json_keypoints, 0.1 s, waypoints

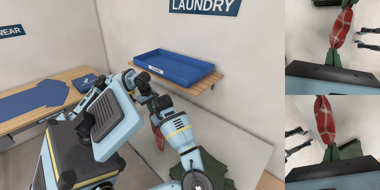R 488 -106 267, 17 14 -98, 97 -19 15, 3. L 515 27 286, 12 -17 -98, -98 15 -14, 2. Base. Camera 124 -463 860, 46 66 -59, 80 -60 -6
{"right": {"points": [466.7, -122.0, 384.1, 476.3, -103.4, 265.4, 499.1, -107.7, 268.9]}, "left": {"points": [501.2, 46.9, 403.1, 504.3, 28.3, 284.1, 526.1, 24.9, 287.3]}, "base": [0.0, 0.0, 0.000]}

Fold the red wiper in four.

{"right": {"points": [479.4, -133.1, 393.4, 490.2, -112.9, 275.1, 509.9, -112.8, 278.7]}, "left": {"points": [476.9, 42.2, 412.5, 487.8, 23.6, 294.0, 507.5, 24.6, 297.3]}, "base": [0.2, 0.0, 0.000]}
